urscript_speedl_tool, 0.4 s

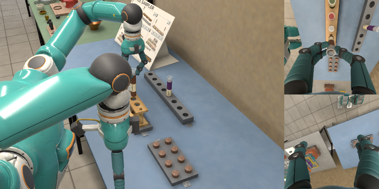R -57 512 446, 0 100 0, -11 0 99, 126, tips 0 -75 146, 12 74 147, -12 74 147. L -42 631 1024, -1 100 -1, 92 1 39, 12, tips 0 16 145, 12 -14 146, -12 -13 146. Base. Camera 856, -1 58 81, 100 1 0

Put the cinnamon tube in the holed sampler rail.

speedl(in_tool([0.000, 0.000, 0.000, 0.00, 0.00, 0.00]), a=5) # right
rq_move(0) # right
set_thumb([0.000, 0.000, 0.000]) # right
set_index([0.000, 0.000, 0.000]) # right
set_middle([0.000, 0.000, 0.000]) # right
speedl(in_tool([-0.001, -0.005, 0.088, -0.02, -0.01, -0.02]), a=5) # left
rq_move(255) # left
set_thumb([0.000, 0.000, 0.000]) # left
set_index([0.000, 0.000, 0.000]) # left
set_middle([0.000, 0.000, 0.000]) # left
set_base([0.000, 0.000, 0.000])
